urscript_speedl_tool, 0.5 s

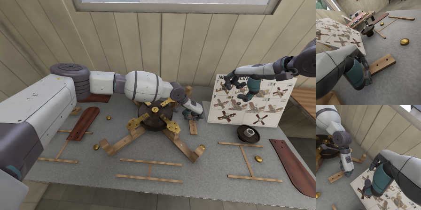R 343 346 378, 0 100 1, -37 -1 93, 22, tips 24 28 133, 25 87 135, 9 54 92. L 220 606 416, 7 100 0, -99 7 8, 0, tips 24 -43 133, 27 -71 136, 9 -54 93. Base. Camera 620, 0 75 67, 100 0 0

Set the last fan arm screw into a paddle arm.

speedl(in_tool([0.000, 0.000, 0.000, 0.00, 0.00, 0.00]), a=5) # right
rq_move(208) # right
set_thumb([0.000, 0.000, 0.000]) # right
set_index([0.000, 0.000, 0.000]) # right
set_middle([0.000, 0.000, 0.000]) # right
speedl(in_tool([0.000, -0.001, -0.037, 0.00, 0.00, 0.00]), a=5) # left
rq_move(255) # left
set_thumb([0.000, -0.004, -0.001]) # left
set_index([0.001, 0.004, -0.001]) # left
set_middle([0.000, 0.000, -0.009]) # left
set_base([0.000, 0.000, 0.000])
